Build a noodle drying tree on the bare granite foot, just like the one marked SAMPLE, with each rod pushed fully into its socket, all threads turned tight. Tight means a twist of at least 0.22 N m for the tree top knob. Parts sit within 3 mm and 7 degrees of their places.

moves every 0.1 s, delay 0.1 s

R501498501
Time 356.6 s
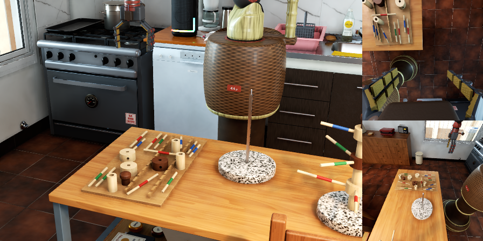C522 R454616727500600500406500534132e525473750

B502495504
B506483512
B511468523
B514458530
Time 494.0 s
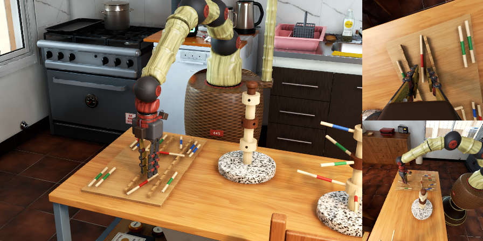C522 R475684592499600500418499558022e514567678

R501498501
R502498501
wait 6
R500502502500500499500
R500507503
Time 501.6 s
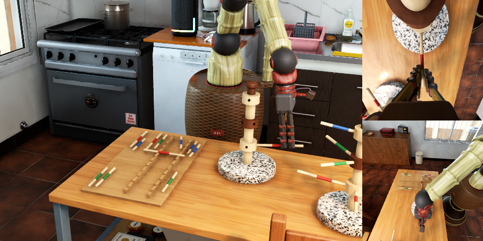C522 R591665604513599496534500594008e566539694

R490500504
R494499503
hold
hold
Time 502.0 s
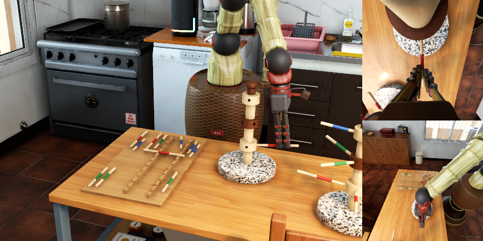C522 R588666605514599495535500594008e565538695

R497498502
R497498501500501501500
hold
R497499501500501501512
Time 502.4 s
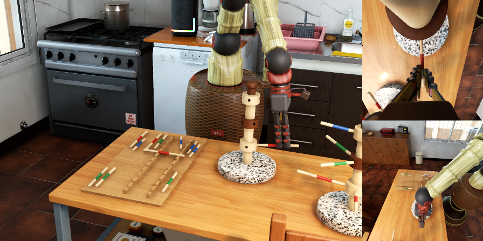C522 R588666605514599495535500594008e565538695

R497498502
hold
hold
hold
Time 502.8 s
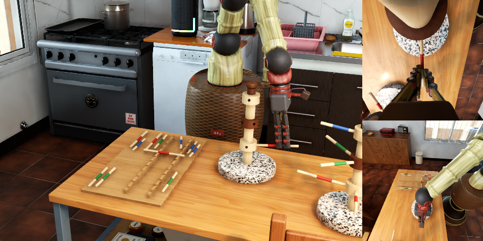C522 R587666605513599495536500593009e564538695

hold
R501497501
R501492501
R501486503500498500500
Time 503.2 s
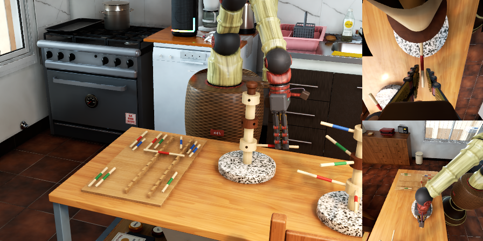C522 R587666605513599495536500593020e565538695

R503484513500495500500
R506488526500492500500
R508502540500489501500
R508516548500486501500
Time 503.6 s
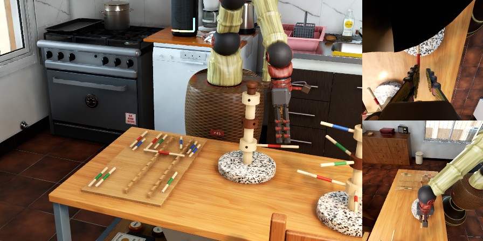C522 R589661610513599496530500595020e565534700

R505525552501484502500
R499524551501484501500
R487520550501483501500
R474516547501482501500
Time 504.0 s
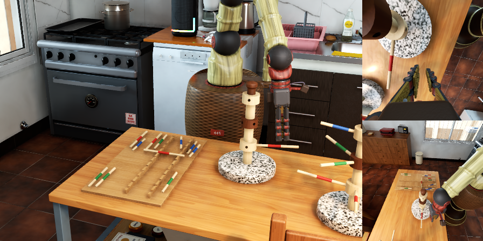C522 R591670630511599498509501600020e566531708

R461509540500482502500
R453504532500483502500
R448501526500484502500
R446500522501485502500
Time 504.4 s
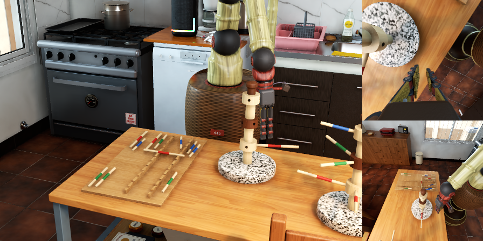C522 R577675647509600500483501599020e561527715

R445499520501486502500
R444498519500486502500
R443499519500486502500
R443499518500485502500
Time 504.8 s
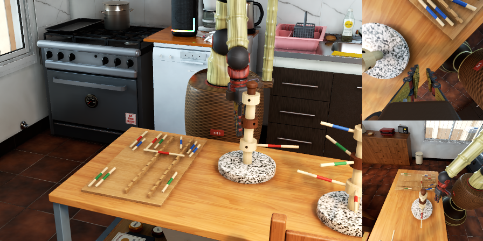C522 R555675655508600502463501593020e552525721

R443500516500485502500
R443500516499485503500
R442500516499486503500
R442499515499486502500
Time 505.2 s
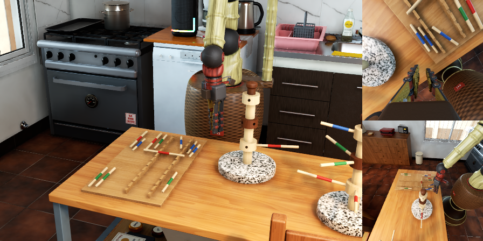C522 R532676663506600503444501583020e543524724

R442499515499486502500
R442500515499485503500
R442500515500485503500
R442500515500485503500
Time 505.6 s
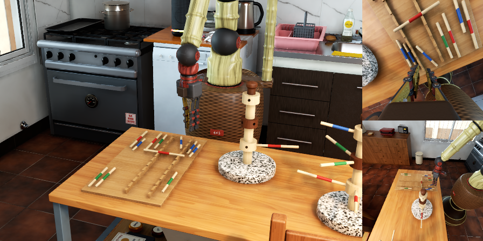C522 R509677669504600501428502569020e534525727

R442499515499486502500
R443500515499486502500
R443500515500486503500
R444501514500486503503
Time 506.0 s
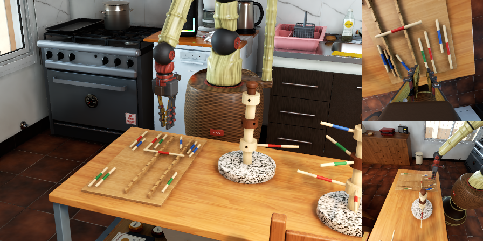C522 R486677676503600500415502553020e524527728

R450505513499487502500
R459509511499490502500
R475511506500494502500
R491510502
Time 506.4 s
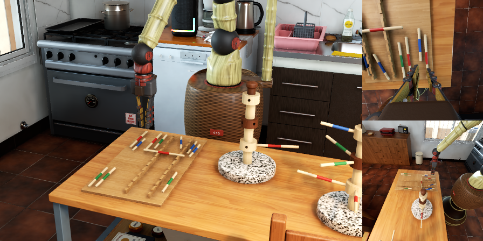C522 R465680681501600499407502536023e513530728

R500507500
R501504500
hold
hold
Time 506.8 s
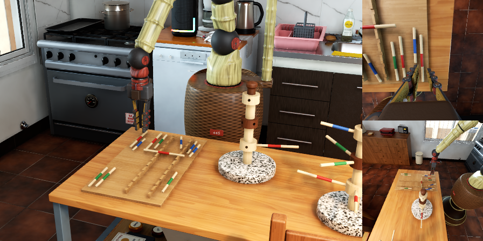C522 R463684682500600500406500534023e511533727

hold
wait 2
R501499501
R502499501
R503499501
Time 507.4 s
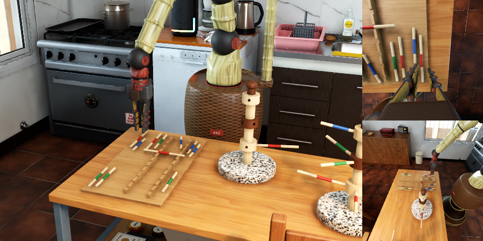C522 R463684682500600500406500534023e511533727

hold
hold
hold
R501503501
R502508502
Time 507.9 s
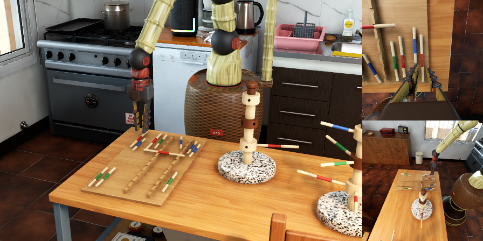C522 R463684682500600500406500534023e511533726

R502512502
R501512501
R501511501
R501509501
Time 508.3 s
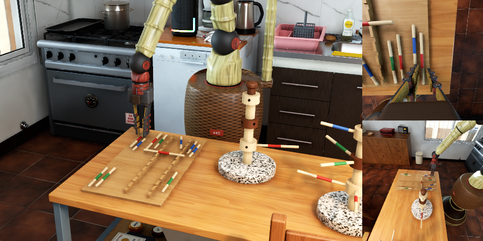C522 R463688682500600500406500534023e509535725

R501506501
hold
hold
R501501500500500500490
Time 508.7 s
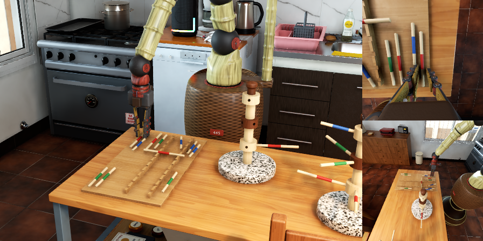C522 R463691682500600500406500534023e508537724

R501501500500500500490e504506503
R501501500499500501490
hold
R501501501500500500490
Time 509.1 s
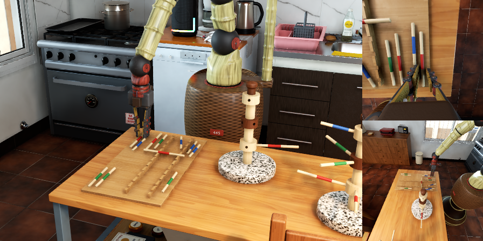C522 R464691682500600499406500534019e508537724

R500501501500500500484
hold
hold
hold
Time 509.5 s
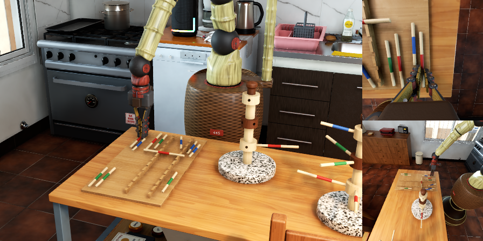C522 R463691682500600500406500535008e508537724

hold
R501497501
R501490501
R502479499500498500500
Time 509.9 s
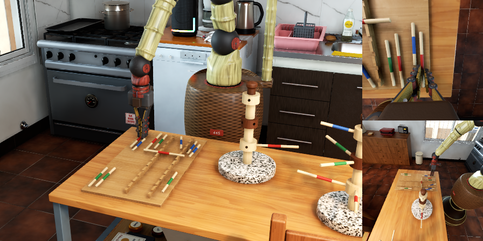C522 R463691682500600500406500534008e508537724

R504467496500496500500
R509467490501491500500
R514479483501486500500
R517490477501482500500
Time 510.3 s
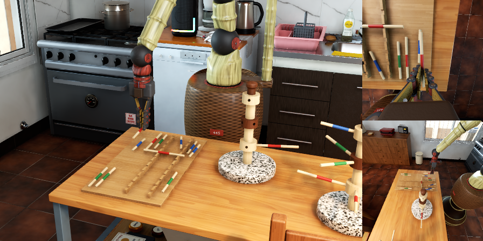C522 R466680679500600500403500526008e514532728

R517494476501480500500
R517493477501480500500
R518493478500481500500
R518492477500481500500
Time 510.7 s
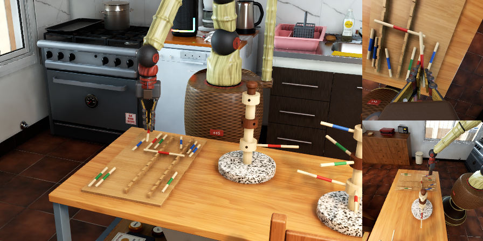C522 R472678669499600502400499498008e517531723

R518493477500480500500
R518493477501480500500
R517494477501481500500
R517493477500481500500
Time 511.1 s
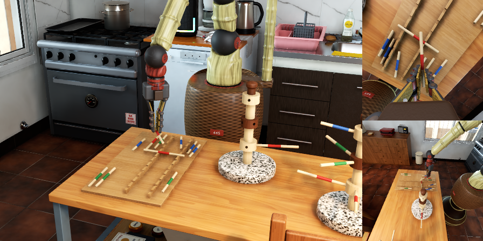C522 R479676660498600502404499473008e521531719

R517493477500480500500
R518493477500480500500
R517493477501481500500
R517493477501481500500
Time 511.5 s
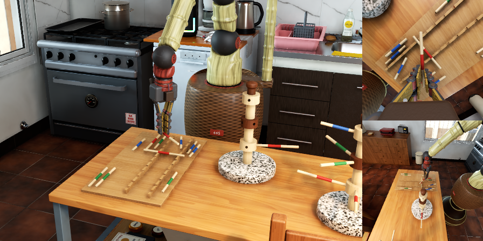C522 R486673649497600503417499444008e525532715

R517493477500481500500
R517493478500480500500
R517493478500480500500
R517492477500481501500
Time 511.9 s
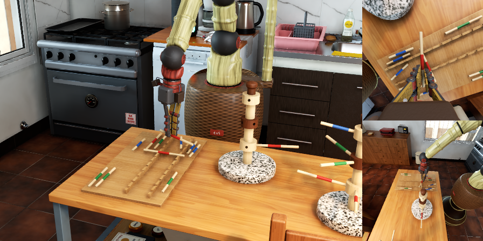C522 R493671639496600503436500423008e528533710

R517493477500481501500
R517493477500481500500
R517493477500480500500
R517494477499480500500
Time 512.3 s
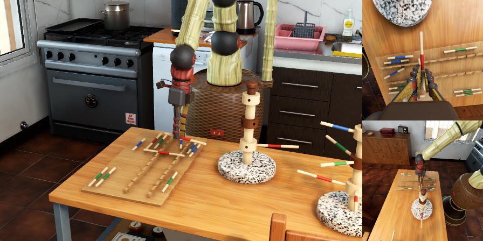C522 R500668629494600503460500409008e531534706

R517493477499481501500
R517493477499481501500
R517493477500481501500
R517493477500480500500
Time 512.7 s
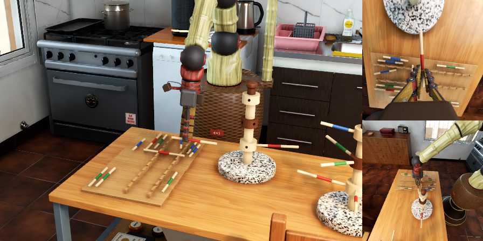C522 R507666619492600500487499401008e535536702

R516493477499480500500
R516493477499481500500
R516493478499481501500
R517493477499481501500
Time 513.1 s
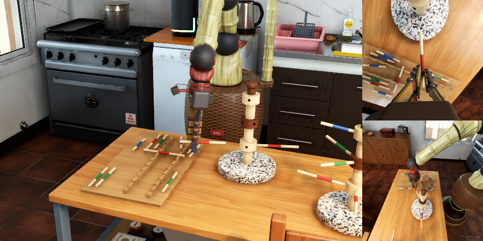C522 R514664608492600498515499401008e538538697

R517493477499480501500
R517493477500480501500
R516493477500481501500
R516493477499481500500
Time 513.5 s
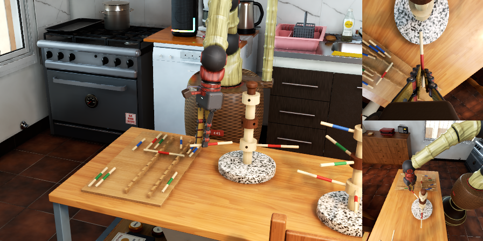C522 R521662598491599496542500409008e541540693

R517493478499480500500
R517494479499480500500
R519495480499481501500
R521497482499481501500
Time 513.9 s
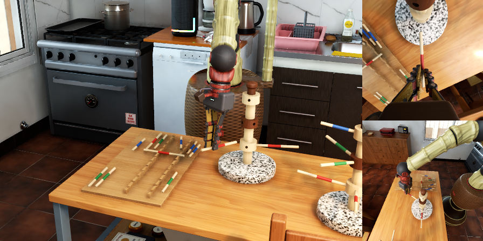C522 R528660588492599493566500425008e544544688

R522499483499481500500
R523499484499480500500
R524501486499480500500
R523501488499482500500
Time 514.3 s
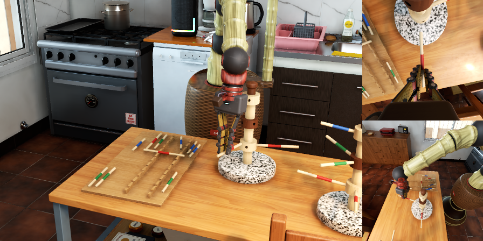C522 R538660581493599490585501447008e548547684

R521502490499484500500
R516503495499488500500
R511505504499493500500
R507507510
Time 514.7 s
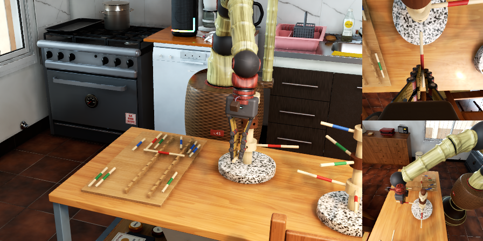C522 R546662577495599488594501465008e552550682

R504505510499499499500
R502503508
R500502505
R500500503
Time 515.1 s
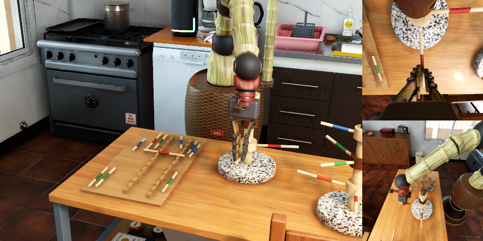C522 R548665580496599487594500467008e552548683

hold
R499498502
hold
hold
hold
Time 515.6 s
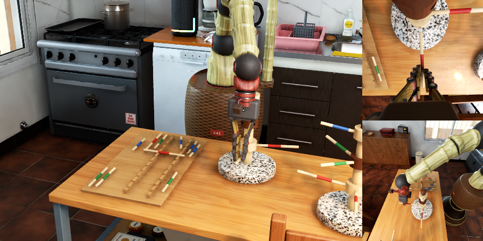C522 R548665580496599487594500466008e552548684

hold
R498497501
hold
hold
R499498502
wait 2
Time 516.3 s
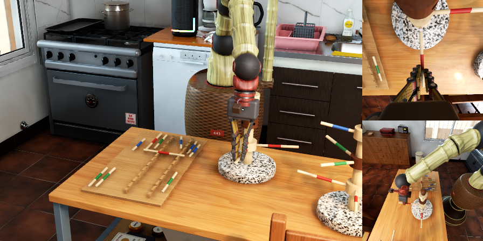C522 R548665580496599487594500466008e552548684

R500498503
R500498506
R501499508501500500500
R501499508
R502499507
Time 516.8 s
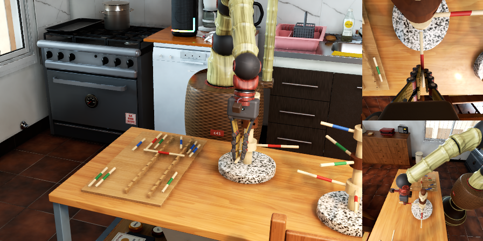C522 R548665582496599487594500466008e552547685

R502499508
R502499510
R502499511
R502499510
